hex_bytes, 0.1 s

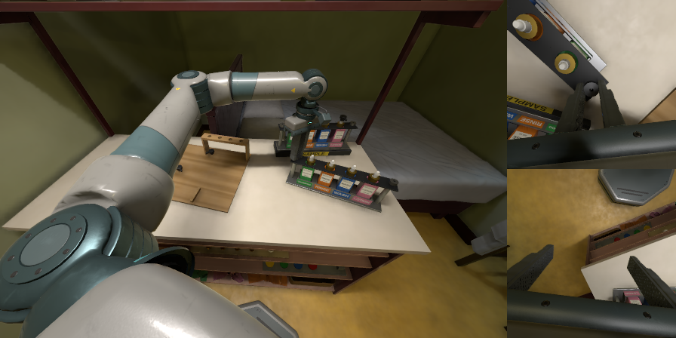R 449 297 77, 0 100 0, -83 0 56, 128. L 167 423 512, 0 100 0, -86 0 -51, 23. Base. Head 34 44. Camera 555, 0 70 72, 100 0 0

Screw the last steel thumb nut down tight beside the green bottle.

80080080080080080000080B7FF8017FE800AC1E49800800800800800
